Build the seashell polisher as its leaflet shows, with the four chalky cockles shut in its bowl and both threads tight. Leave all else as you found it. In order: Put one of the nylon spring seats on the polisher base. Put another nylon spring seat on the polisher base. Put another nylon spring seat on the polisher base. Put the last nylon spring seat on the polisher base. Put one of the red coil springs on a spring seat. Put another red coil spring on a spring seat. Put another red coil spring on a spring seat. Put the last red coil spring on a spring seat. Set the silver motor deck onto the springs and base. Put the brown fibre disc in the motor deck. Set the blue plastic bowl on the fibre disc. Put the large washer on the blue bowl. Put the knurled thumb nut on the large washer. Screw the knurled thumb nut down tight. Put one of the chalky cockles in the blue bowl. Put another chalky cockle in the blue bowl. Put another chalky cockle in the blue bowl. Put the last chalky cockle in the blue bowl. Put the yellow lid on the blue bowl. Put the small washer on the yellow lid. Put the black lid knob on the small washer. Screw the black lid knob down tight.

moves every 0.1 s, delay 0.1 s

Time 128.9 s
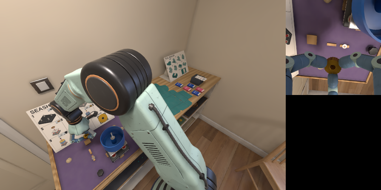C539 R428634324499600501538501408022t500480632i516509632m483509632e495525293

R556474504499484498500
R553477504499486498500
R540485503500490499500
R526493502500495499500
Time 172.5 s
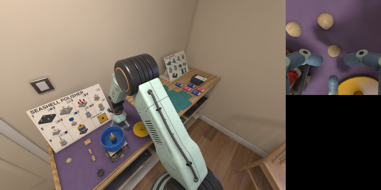C539 R462665362500600500585500553040t500472632i524514633m476514633e499537319

hold
hold
R498508501500499500500
R497517502
R497522502500499500500
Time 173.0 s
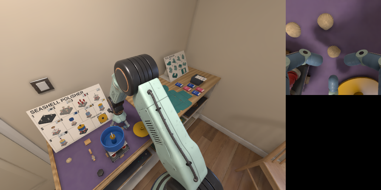C539 R462667363500600500585500553040t500472632i524514633m476514633e498538320

R498522501
R500518500
R500511500
hold
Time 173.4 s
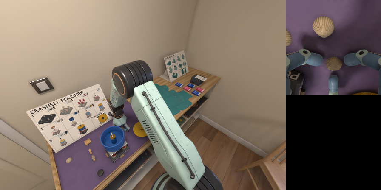C539 R461675363500600500584500554040t500472632i524514633m476514633e495544323

R500503500
hold
Ri500500501m501500501
Rt500505501i496498501m504498501
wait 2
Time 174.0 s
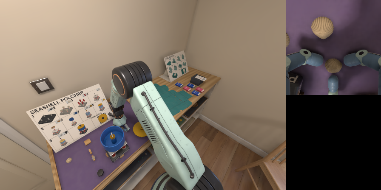C539 R461676363500600500584500554037t500474633i523513632m476514632e494544324

Rt500503500i496498500m504498500
Rt500503500i496497500m504497500
Ri496497500m504497500
Rt500503500i496497500m504498500
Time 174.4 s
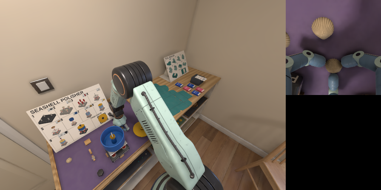C539 R461676363500600500584500554029t500477633i519511632m480512632e494544324

Rt500503500i496498500m504498500
Rt500504500i496498500m504498500
Ri496498500m504498500
Rt500504500i496498500m504498500
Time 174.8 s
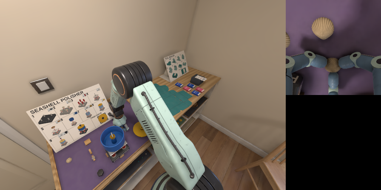C539 R461676363499600500584500554022t500480632i516509632m484510632e494544324

Rt500499500i499500500m501500500
Rt500502499i497498498m503498498
Rt500503498i496498497m505497497
R501502499
R501497499
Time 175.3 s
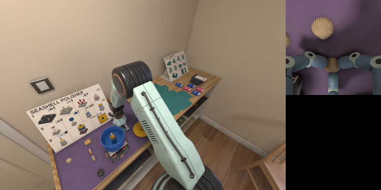C539 R461676363500600500584500554021t500480632i515508632m484509632e494544324

R500489499500500499500
R500472499500500498500
R500457498499500497500
R500446493497500495500
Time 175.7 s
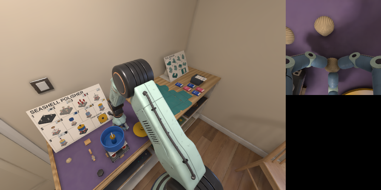C539 R461673363501600500584499554021t500480632i515508632m484509632e496541321

R500438488496500493500
R501437482495500492500
R502441475495500491500
R503445465494500491500
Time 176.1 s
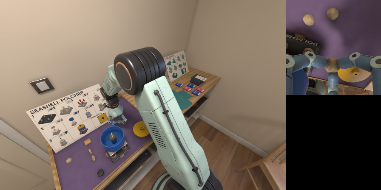C539 R462645358510599496584494554021t500480632i515508632m484509632e502529311

R504453456494500491500
R506466449495500491500
R506480446495500492500
R506499451496500493500
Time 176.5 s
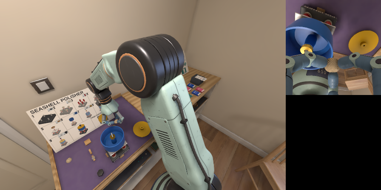C539 R464626342521597490583488555021t500480632i515508632m484509632e508520298

R505515461497500495500
R502528477497500497500
R501534490498500498500
R500529498
